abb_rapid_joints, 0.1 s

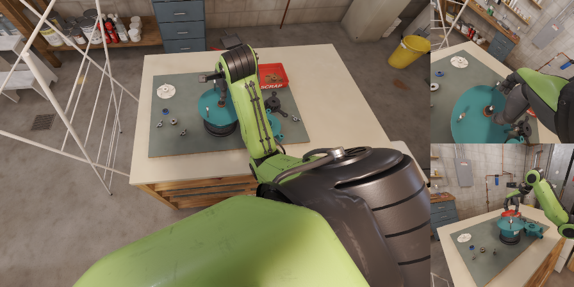R joints 20 11 124 -107 17, 512 -228 219, 3 -1 -100, 96 -29 4, 56, tips 15 11 125, 24 82 125, 7 82 125, -10 41 66. Torso joints 820. Base. Head -24 63. Camera 108 -25 694, 41 -18 -89, -40 -92 0
MoveAbsJ [19.9,11.3,124.5,-106.9,16.8], vmax, fine, tool0;
g_MoveTo 55.7;
Set_thumb [15.3,11.4,124.5];
Set_index [24.1,81.8,125.3];
Set_middle [6.5,82.3,125.2];
Set_ring [-9.9,40.7,66.1];
Set_torso [819.5];
Set_base [0.0,0.0,0.0];
Set_head [-23.7,63.1];

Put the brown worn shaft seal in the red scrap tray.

MoveAbsJ [20.1,11.1,124.4,-107.2,16.3], vmax, fine, tool0;
g_MoveTo 55.8;
Set_thumb [15.3,11.1,124.5];
Set_index [24.1,82.0,125.3];
Set_middle [6.5,82.3,125.1];
Set_ring [-9.9,40.6,66.2];
